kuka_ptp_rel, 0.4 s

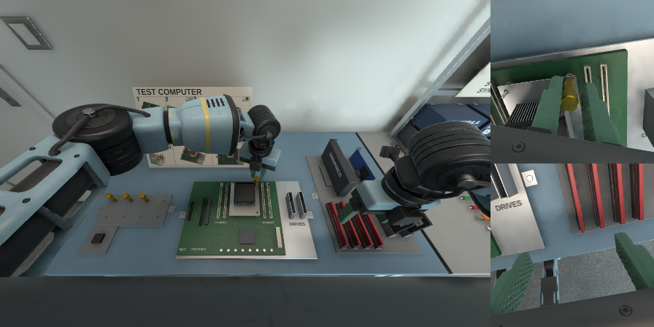R joints 108 69 -81 141 -89 94 -109, 326 -271 158, 0 0 -100, 1 -100 0, 84. L joints 112 3 -99 76 -90 80 -129, 507 -43 75, 0 -1 -100, -37 -93 1, 21. Torso joints 427. Base. Head 0 50. Camera 180 0 526, 64 0 -77, 0 -100 0

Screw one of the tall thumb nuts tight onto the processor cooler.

L: PTP_REL {A1 0.20, A2 1.26, A3 -0.16, A4 3.10, A5 -0.36, A6 -0.17, A7 1.86}
SET_base({forward 0.0, left -0.2, turn_left -0.04})
